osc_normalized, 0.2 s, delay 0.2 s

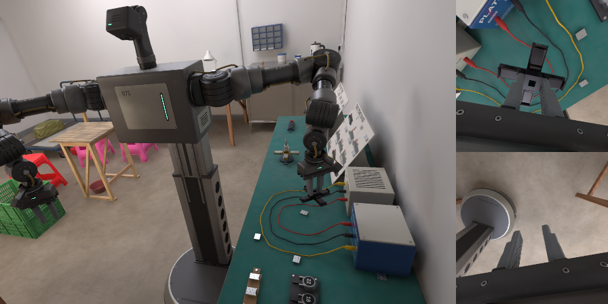R 414 -333 217, 0 0 -100, 56 -83 0, 33. L 125 583 198, 0 1 -100, 56 -83 -1, 26. Base. Camera 908 573 780, -83 -31 -46, -28 95 -13

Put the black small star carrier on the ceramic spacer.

[0.001, 0.003, -0.001, 0.000, 0.000, 0.000, 0.40, -0.007, 0.000, 0.000, 0.000, 0.000, 0.000, 0.99, 0.000, 0.000, 0.125]
